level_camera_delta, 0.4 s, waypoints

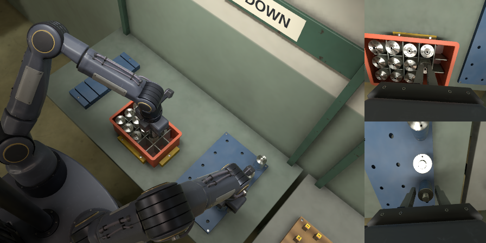R 161 1080 305, 0 100 0, 72 0 -69, 50. L -73 1038 539, 0 100 0, 72 0 -69, 9. Base. Camera 1138, 2 87 49, 100 -3 0

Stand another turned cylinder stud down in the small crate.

R500500499500500500500 L501509499500500500491 B500500500
